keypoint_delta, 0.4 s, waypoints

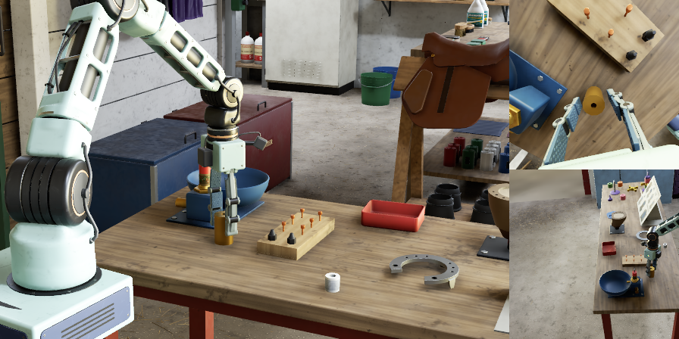R -62 601 1707, 1 100 1, 46 0 -89, 60. Base. Camera 1470, 0 27 96, 100 -1 0

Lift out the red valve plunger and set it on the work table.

R482433496518491524530500545 B500500500
